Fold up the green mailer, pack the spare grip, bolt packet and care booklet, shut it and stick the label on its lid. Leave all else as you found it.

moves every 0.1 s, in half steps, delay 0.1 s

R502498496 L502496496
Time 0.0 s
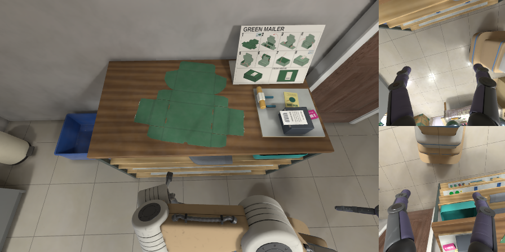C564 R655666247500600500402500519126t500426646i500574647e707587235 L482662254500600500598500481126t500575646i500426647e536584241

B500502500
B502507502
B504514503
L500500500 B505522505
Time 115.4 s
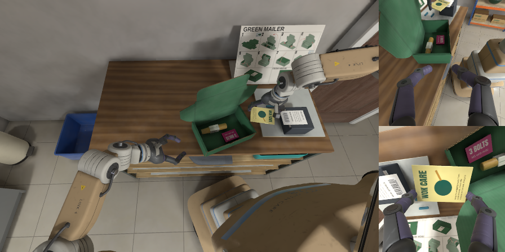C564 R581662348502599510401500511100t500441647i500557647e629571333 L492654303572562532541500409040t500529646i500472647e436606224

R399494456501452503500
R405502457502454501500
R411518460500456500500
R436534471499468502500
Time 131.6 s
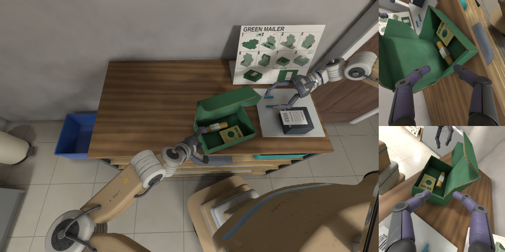C564 R588647355418551475451459577046t500468646i500531647e680598324 L512658314550566556479572434047t500532646i500469647e440608236

R464472521526474501500 L408458495469482442500
R460474519525474498500e435458532 L428454518475496458500
R461476518525474498500e434458529 L468448556489520486500e519470574
R462476520525474498500 L503444585499542506500e546444637
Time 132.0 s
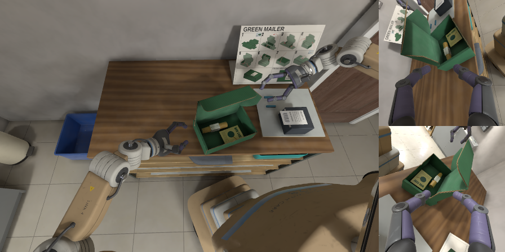C564 R581642360423556470438446557046t500468646i500531647e669592330 L496649316567556548507561421046t500532646i500469647e436606225

R464478521525474498500 L525448595505552518500e578420663
R468478518525476498500 L529454586509548519500
R473480512521480498500 L523462565508534517500
R480484504513488499500 L514474537506520511500
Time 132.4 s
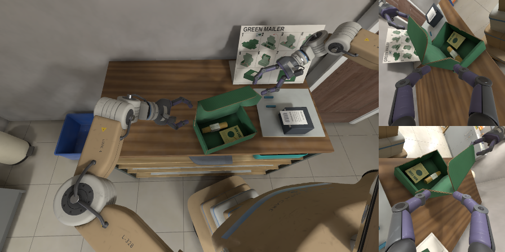C564 R574638365429563467429439535046t500468646i500531647e655584334 L500639334574562526474562426046t500532646i500469647e449592253

R489492500506494501500 L505486513
R497496497
hold
hold
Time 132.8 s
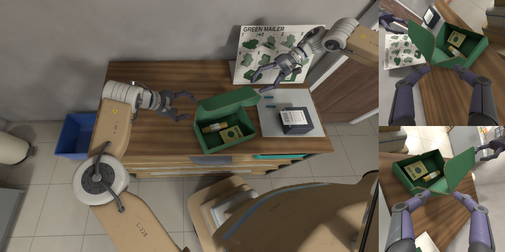C564 R572637365431564466428437529046t500468646i500531647e651582335 L501637337573564523468563429046t500532646i500469647e458586262

hold
L502498495
R498498495 L501498492
R496498494
hold
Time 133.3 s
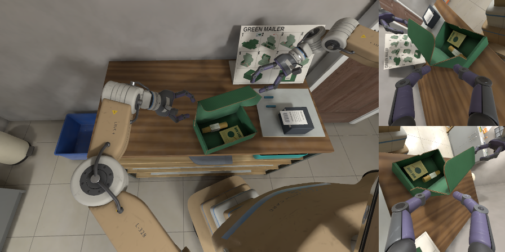C564 R572637365431564466428437529046t500468646i500531647e651582335 L501637337573564523468563429046t500532646i500469647e458587262

R500498496
hold
R498498495t500499500i500501500 L503498497t500501500i500499500
R486504492501502498500 L517502506499502502500
R474510488499504497500 L533506515499504502500
R476514485496508505500 L540508518501500498500
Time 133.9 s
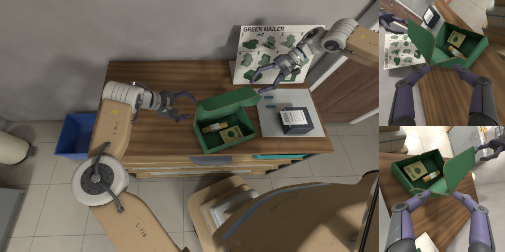C564 R570638365431564467428437530047t500468646i500531647e650582335 L502638338573564523467562429047t500532646i500468647e459587263

R484514482494514513500 L538514513501494492500
R491514481494518519500 L533518500506486483500
R494514480493516521500 L525518487510482478500
R501514468500510520500 L518518471515486481500
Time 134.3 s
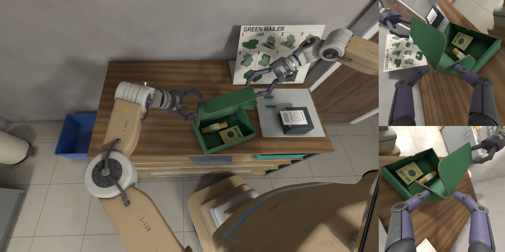C564 R566641362424558471435434538048t500467646i500532647e656589335 L510641341576560526473565429048t500533646i500468647e459592264

R510512454510502518500 L517514457520496489500
R519516443517494516500 L521516444524504496500
R524520438521490516500 L524520436526508501500
R524528438521490516500 L524528438525510503500
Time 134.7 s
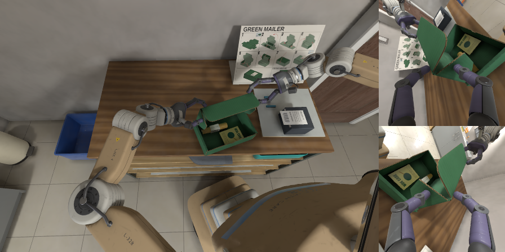C564 R568644354417549475445425536048t500467646i500532647e669597330 L514644334579549537482575437049t500533646i500468647e448606251

R521534439521488516500 L523534440525512503500
R518538445520488514500 L520540446525514503500t500499500i500502500
R519544449520486514500 L519544449525514503500e489524466
R516550455521486512500 L517548453525514503500e494526471
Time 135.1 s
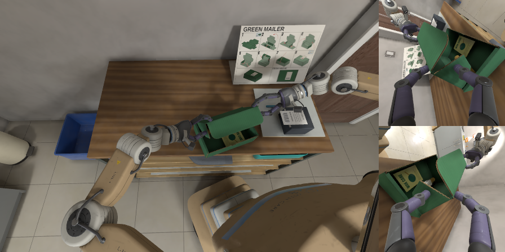C564 R572651342413544476452415519049t500467646i500533647e678602325 L518651322581544539476585453049t500533646i500467647e443614241

R515552456523486513500 L515552456524514504500i500503499
R513550462521488512500 L513552462522512505500
R511546470517490510500 L510548469520512505500
R509526484509494504500 L505528480512508503500
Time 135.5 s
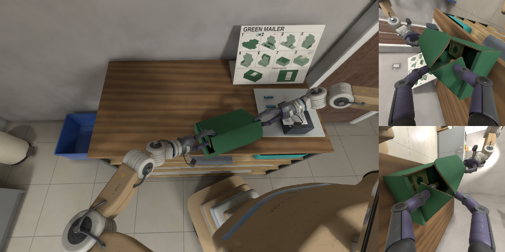C564 R576662334412540474459409501049t500467646i500533647e681607322 L521662314583540539469591471048t500532646i500467646e442619235

R512506499504496502500 L492508488t500501500
R532488512498500499500e508484497 L466488487498500499500i500503500
R547482521493502497500e516480490 L447474482493496497500
R536486523479508493500 L456462485478488490500i500503500
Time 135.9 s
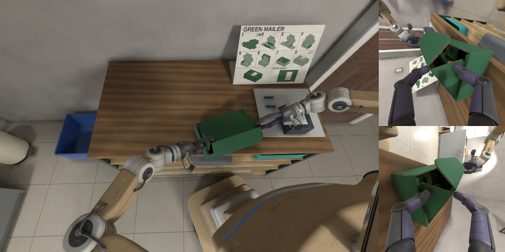C564 R579665333412539473461408496048t500467646i500532647e682607321 L519665310584539538467592477049t500533646i500467646e441620232

R512498521462516487500 L479456493462480483500
R495508520450520484500 L491456500451476478500i500500501
R491508520445522482500 L494452504446474473500i500499500
R490508517445522482500 L497452503446474473500
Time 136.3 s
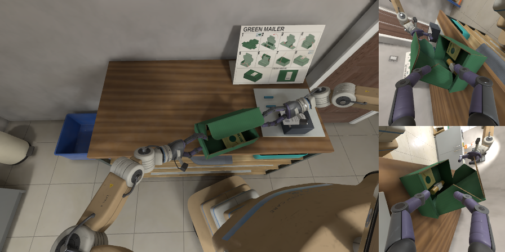C564 R584664338412539472454414522048t500467646i500532647e683607321 L513657309583540539482586452047t500533646i500470647e439616227

R492508518443524481500 L496452500445474475500i500499500
R491508520441524480500 L496452500445474475500i500499500
R491510520441524480500 L496454498450474475500
R491510520445524482500 L498462499459478479500e496482500
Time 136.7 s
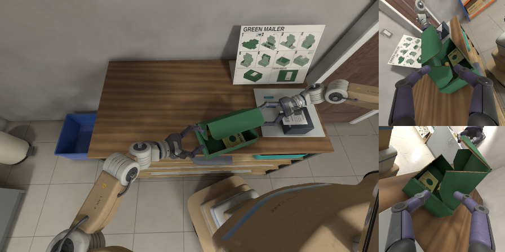C564 R582667343413540470451439562048t500467646i500532647e678609324 L512647310583540539508561421048t500533646i500469647e438614227

R492510518443524481500e476512515 L498470499465482484500e498486504
R492508518445524482500e476510513 L498480499480490491500
R492506518448522483500e475512513 L498490499491496496500
R493506515457518487500
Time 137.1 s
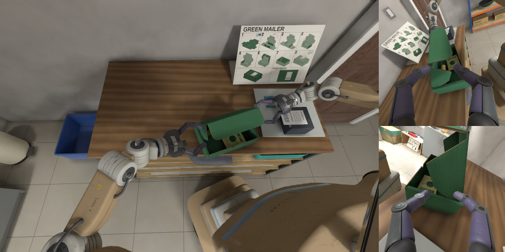C564 R580669347413539468457476587048t500467646i500532647e674612326 L511642310582540540525539411048t500533646i500468647e437611226

R497504507471512491500
R499502502485506495500 L502498496
hold
R501496498
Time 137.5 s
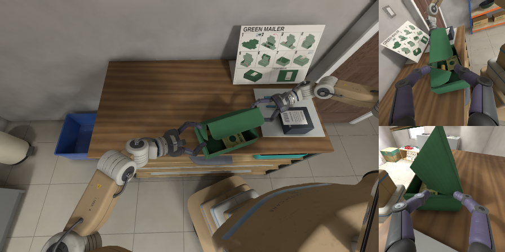C564 R579671350413537467465500594048t500467646i500532647e671614328 L511641310582540540525537411048t500533646i500468647e437611227

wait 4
L501496498
hold
hold
L501498498
hold
R496504489t500496500i500504500 L511496505497500497500t500504500i500496500
R488514477500502500500 L530494516489502491500
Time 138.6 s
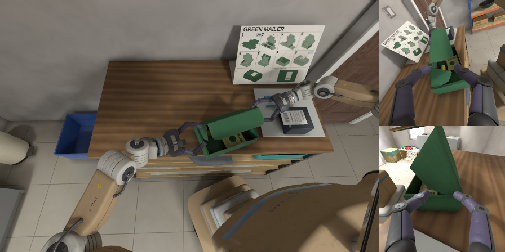C564 R579670350413537467465500594048t500467646i500532647e671614328 L511641310583540540525537411048t500533646i500468647e437611227

R487520475 L556490532479504484500t500503500
R492520483500502500500 L579488549471504478500
R497520492 L591492556466504474500
R500520496 L590500554465502471500
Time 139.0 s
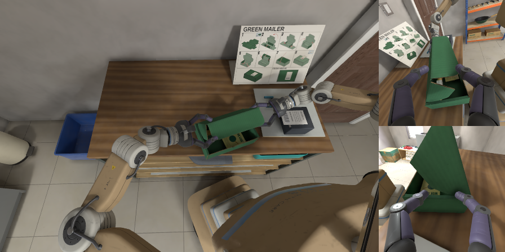C564 R577675346413538468466500594055t500464646i500536647e671617327 L524639318589535531526518405055t500536646i500465647e442614239

R502516496 L572514535476502476500
R502514496 L548534511491500485500
L526544492506498496500
R500514496 L514546480518498504500e497524483
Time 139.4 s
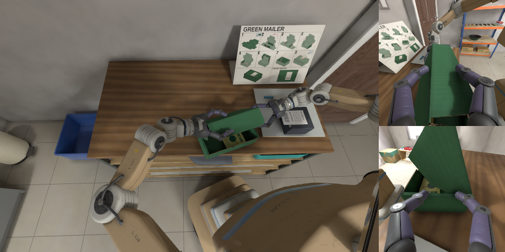C564 R577676346412536468466500594056t500463646i500536646e670618327 L537644324593526526526502403055t500536646i500464647e452621252

L509538475531498514500
L507534475541498521500
R502514496 L505532478548498526500
L506538483551498528500
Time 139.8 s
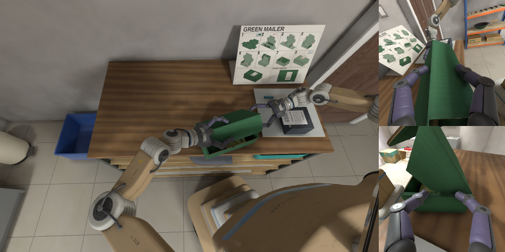C564 R577676346412536468466500594056t500463646i500536646e670618327 L540653320590529533525527407056t500537646i500464647e451625247

L503538488550498525500
L502540490551498523500
L501538492544496520500
Ri500501501 L501538494531496514500
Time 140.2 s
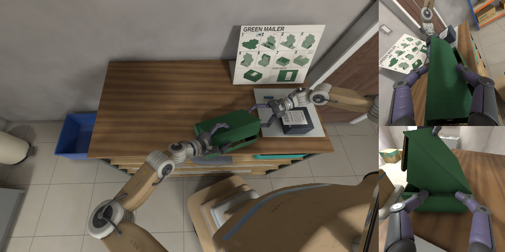C564 R577676346412536468466500594056t500463646i500536646e670618327 L540661318584530545519562424056t500537646i500464647e449629241

L502536495516498509500
Rt500500501 L502534495501496507500
L502528495487496505500
L503524497474494504500i500502500e503488519
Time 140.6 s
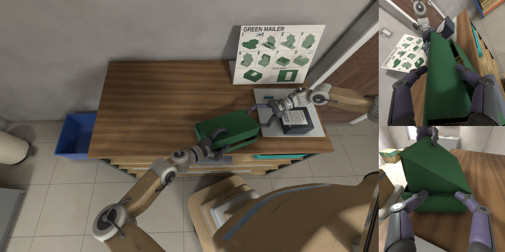C564 R576676346412536468466500594055t500463646i500535647e670619327 L540668317581532550516569430058t500537646i500462647e450634238

Ri500502500 L504520495464494501500t500499500
L505516489461496498500
L507514484459496494500
L506514483459498494500
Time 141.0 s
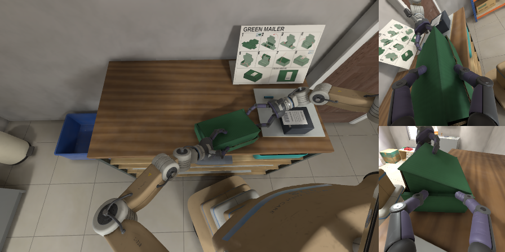C564 R576676346412536468465500594055t500464646i500536647e670618327 L541672316579542544519551416055t500532645i500461647e451631242

L507514485459498493500
L506516487460498491500
L504516491463500490500
L502514495468500492500
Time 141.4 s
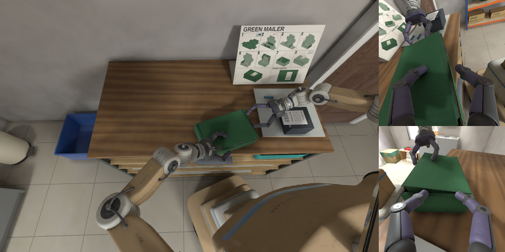C564 R576676346412536468465500594055t500464646i500536646e670618327 L542676313581548532523524406059t500536646i500460647e453630246

R502510496t500500499i500502501 L502506496478500495500
R502504496 L502494496
R509484500 L494472495
R521452503 L480440491t500501500
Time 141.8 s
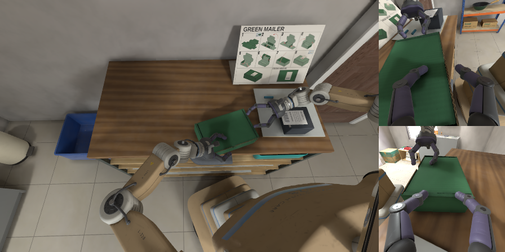C564 R577676346413537468466500594056t500464646i500536647e670618327 L543677312583549526524510403056t500536646i500463647e454630248

R525432507 L471426487
R526442505i500499499 L465434484e472458485
R519464502 L473460488
R510482502 L484480493
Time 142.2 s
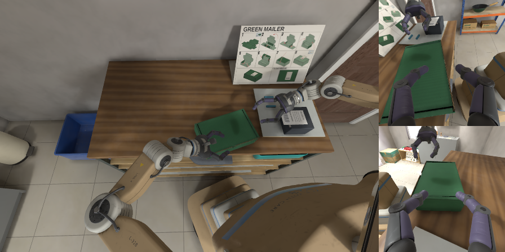C564 R582666348413538469466500594056t500464645i500537647e675613325 L537664310583550526524511403056t500536646i500464647e449624245

Rt500500501
hold
hold
B499503496
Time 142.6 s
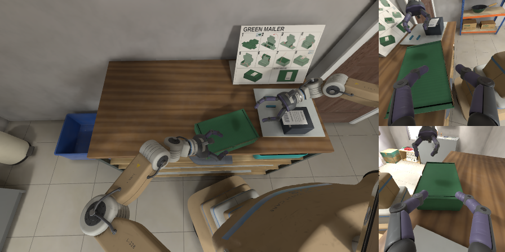C564 R583665348413537468466500594056t500464646i500536646e676611325 L535663310583549526524511403056t500536646i500464647e448622244

B497513483
L500498496 B494527466
B491540450
B490548439
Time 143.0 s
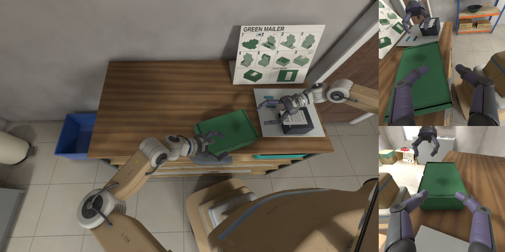C564 R585665343411537474472500596056t500464646i500536646e676611316 L535663308585549520517511402056t500536646i500464647e444622247

B489552433
B489553432
B490548439
B492539450
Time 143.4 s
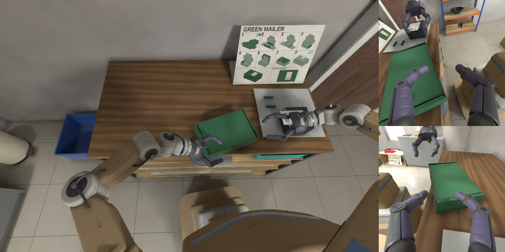C564 R587664327408538492491500600056t500464646i500536646e672611284 L531663301587549504498511401056t500536646i500464647e431622259

B494527465
B497513483
hold
hold
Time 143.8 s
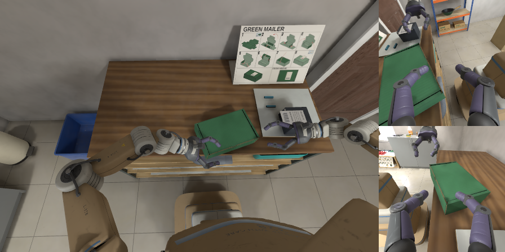C564 R586664320407538500500500600056t500464646i500536646e667611267 L529663299587549496490511401056t500536646i500464647e425622267

R502498496
hold
hold
hold
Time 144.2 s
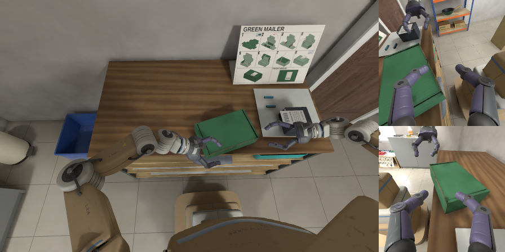C564 R587665320407537499499500600056t500464646i500536646e667611267 L530663300587549496490511401056t500536646i500464647e425622267

hold
R501498498510500502500t500505499i500495500 L492492518501490503500t500495500i500505500
R504498500524502504500t500512499i500488500 L484486541501480507500
R511500500542504508500t500512500 L475482559500470509500t500495500i500505500
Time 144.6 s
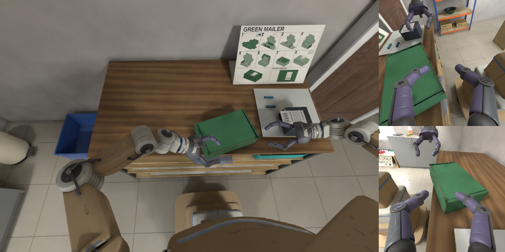C564 R587665320407536501500495600051t500466646i500534646e668612266 L529662303586550501494511401051t500534646i500466647e425622267

R513502499554504511500t500511500i500488500 L474480567501466512500t500495500i500505500
R515502500564504514500t500502500i500496500 L472478575501462512500t500498500i500504499
R516502503568506515500t500505499i500491498 L472480575501462513500t500494499i500509498
R518504504570506516500t500501500i500499500 L475482570501466512500t500498499i500503499
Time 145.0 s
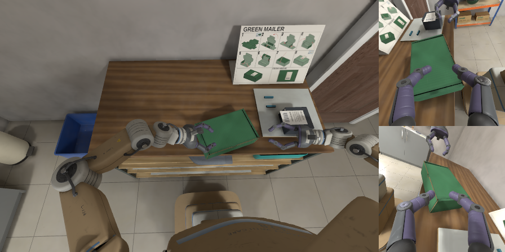C564 R590665321405525516504457590029t500477646i500523646e671615259 L523659318579557521518511402041t500529646i500472646e424618268

R518504504569506513500t500505499i500493498 L479484556502472510500t500494499i500508499
R518504504569512512500t500501501i500500501 L486488535502482505500t500501501i500498501
R516504503568520511500t500503499i500496499 L494494513501492503500
R516504503560532508500t500499500i500502501e490546478 L498496499
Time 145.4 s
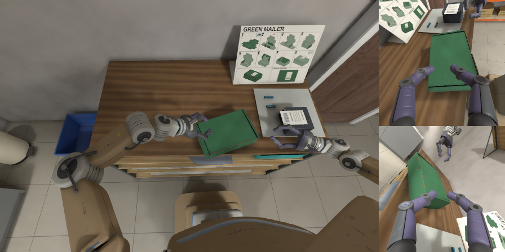C564 R594666323405505530515420558021t500481646i500518646e671622255 L520657329571561534533513407033t500526646i500476646e426615271

R516504503553546504500t500499500i500501501e490546474 Le501492503
R516502503545556503500t500499501
R514500502536560503500
R514500502532566501500
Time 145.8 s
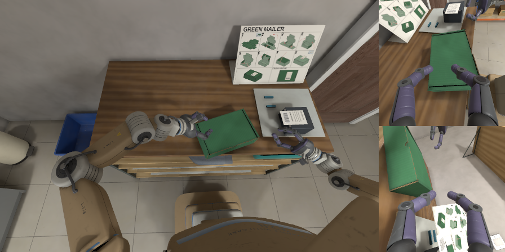C564 R599667325419487558528406519022t500480646i500519647e670631249 L520657329571561534533514407037t500527646i500474646e426614271

R514502502527568499500
R515502505515568496500
R517500506502568490500
R517498506484566486500e480528491
